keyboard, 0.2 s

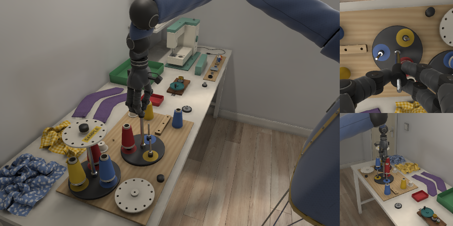R -92 523 754, 0 100 0, -46 0 -89, 11, tips 0 -17 176, 15 17 177, -15 15 178. Base. Camera 1503, 2 58 81, 100 -4 0

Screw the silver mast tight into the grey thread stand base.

> d1 s1 e21 x11
